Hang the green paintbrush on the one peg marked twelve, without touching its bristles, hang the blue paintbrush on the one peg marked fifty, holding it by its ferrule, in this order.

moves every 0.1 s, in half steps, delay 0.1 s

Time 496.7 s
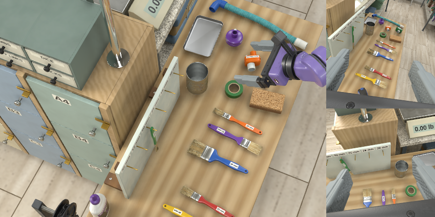C564 R537800431429557541546493589094e637826413 L484808310523536590597496477094e502811186

hold
R497504497
R488510492
R473524484
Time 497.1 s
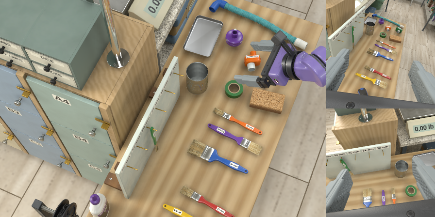C564 R537800431429557541546493589094e637826413 L484808310523536590597496477094e502811186

R455540474
R435558464497500499500
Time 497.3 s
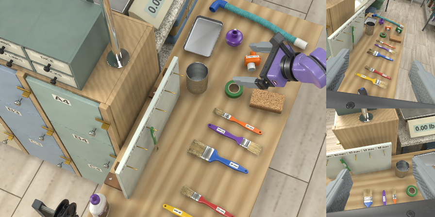C564 R536802430429558541546493589094e637826413 L484808310523536590597496477094e502811186

R415574455497498497500
R403586448497498497500
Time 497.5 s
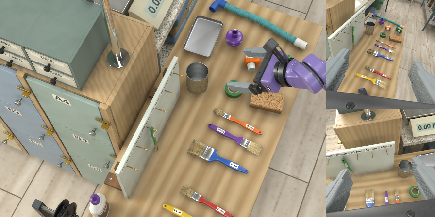C564 R531806428429558541546493589094e636825414 L484808310523536590597496477094e502811186

R395594445497498497486
R394596443495498498500
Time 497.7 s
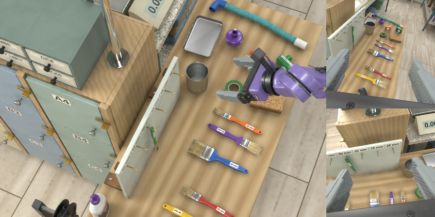C564 R524812425430559540545494589094e633823415 L484808310523536590597496477094e502811186

R393598446494498496463
R392600448492496497500
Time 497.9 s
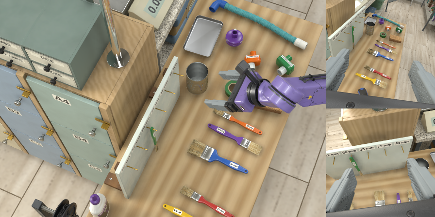C564 R516819420430560539545494589080e629819417 L484808310523536590597496477094e502811186

R391602451491496495485
R390602454491496495500
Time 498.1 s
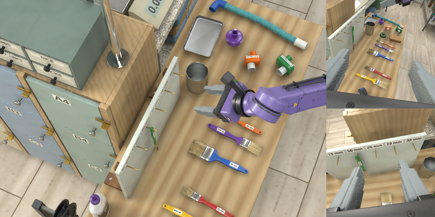C564 R507827416431561538545495589055e623816418 L484808310523536590597496477094e502811186

R391602460491496495500
R399598467491498495500
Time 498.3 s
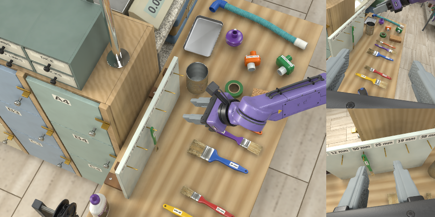C564 R501833414431563536544496590040e615813419 L484808310523536590597496477094e502811186

R408588478491498495500
R429570489494498496500
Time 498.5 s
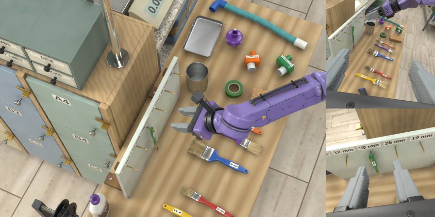C564 R490843410432565534543498590040e607810419 L484808310523536590597496477094e502811186

R448550498
R469530504497498499500e471508498
